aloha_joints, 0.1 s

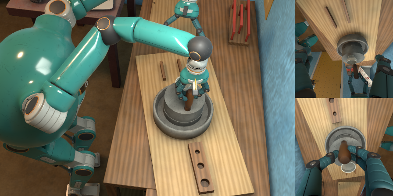R joints 157 -13 123 83 67 97 -29, 547 -153 1036, -1 2 -100, -100 8 1, 21, tips 0 -20 145, 12 17 146, -12 19 147. L joints 117 59 -60 75 -59 97 29, 549 106 1047, -17 -44 -88, 93 -36 0, 126, tips 0 87 138, 12 -85 140, -12 -85 140. Torso joints 383. Base. Camera 361 -799 1960, 3 57 -82, 100 -7 -1
[2.044, 1.028, -1.053, 1.303, -1.031, 1.693, 0.512, 1.00, 0.000, 0.087, 0.138, 0.012, -0.085, 0.140, -0.012, -0.085, 0.140, 2.744, -0.230, 2.145, 1.446, 1.177, 1.691, -0.502, 0.16, 0.000, -0.020, 0.145, 0.012, 0.017, 0.146, -0.012, 0.019, 0.147, 0.383, 0.000, 0.000, 0.000]

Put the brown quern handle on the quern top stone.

[2.044, 1.028, -1.053, 1.303, -1.031, 1.693, 0.512, 1.00, 0.000, 0.087, 0.138, 0.012, -0.085, 0.140, -0.012, -0.086, 0.140, 2.735, -0.239, 2.148, 1.460, 1.186, 1.678, -0.508, 0.04, 0.000, -0.005, 0.139, 0.012, 0.007, 0.142, -0.012, 0.006, 0.142, 0.384, 0.000, 0.000, 0.000]
